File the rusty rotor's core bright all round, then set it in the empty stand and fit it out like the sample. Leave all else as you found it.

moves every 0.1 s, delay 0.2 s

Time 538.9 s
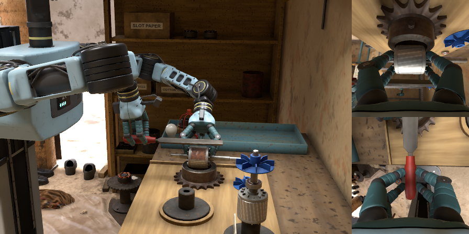C516 R471596528516598510489512401015t518485630i519516630m481517630r481484630e467527451 L518608528490560420599501488060t519537630i519461631m481461631r481538631e468563625

L499499501491499500500
hold
hold
hold
hold
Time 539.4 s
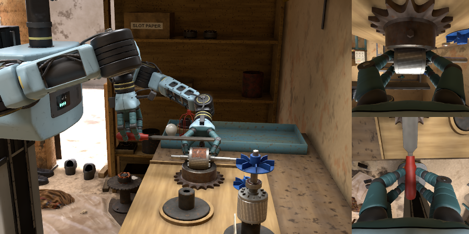C516 R467596531515599492489493401015t518485630i519516630m481517630r481484630e467525462 L518610528490544411599500489060t519537630i519461631m481461631r481538631e466567625

hold
hold
R497498499
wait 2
R498499499
hold
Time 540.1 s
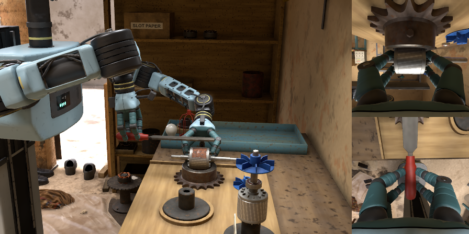C516 R467596531515599492489494401015t518485630i519516630m481517630r481484630e467525462 L518610528490544411599500489060t519537630i519461631m481461631r481538631e466567625

hold
R498500497498498500500 L498498500t500474494i500541487m500541487r500461487
R499501496496496500500 Lt500495500i500508500m500507500r500493500
R499503497494496500500 L499497501t500502500i500498500m500498500r500502500
R499504500493498500500 Lt500504500i500496500m500496500r500504500
R498503501 L499497501t500508500i500493500m500493500r500508500
R498501500497500500500 Lt500511501i500491500m500491500r500510500
